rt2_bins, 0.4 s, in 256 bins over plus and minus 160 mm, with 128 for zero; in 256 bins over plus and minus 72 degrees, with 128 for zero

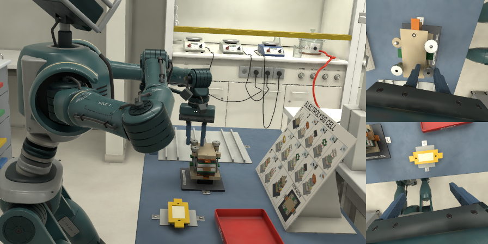R 256 -202 216, -1 0 -100, 0 -100 0, 110. L 429 62 123, -1 0 -100, -96 27 1, 33. Base. Camera 128 -1343 619, 17 94 -29, 99 -16 5

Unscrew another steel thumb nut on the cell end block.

0 128 128 128 128 128 128 0 128 128 128 127 128 40 178 128 128 128
